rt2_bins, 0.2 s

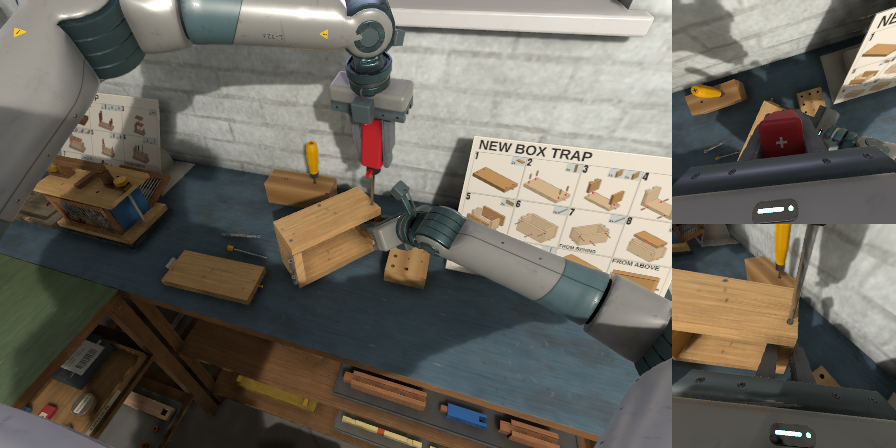R 694 -48 67, 53 60 -59, 75 -66 0, 19. L 690 -58 261, 24 -4 -97, -15 -99 0, 42. Base. Camera 131 -166 636, 67 24 -70, 30 -95 -4

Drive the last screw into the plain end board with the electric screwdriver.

0 128 128 128 128 128 128 255 128 128 128 128 128 128 190 128 128 128
